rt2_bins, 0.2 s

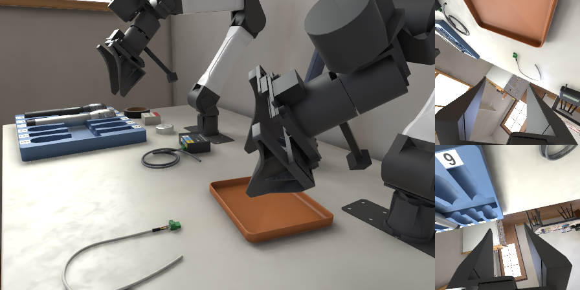R 313 -304 148, 67 9 -73, -7 100 6, 58. L 283 191 113, 50 -66 -55, 52 75 -42, 75. Camera 535 490 277, -51 -80 -32, -84 54 1

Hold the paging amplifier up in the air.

0 132 129 133 143 139 117 71 118 93 119 142 128 94 0
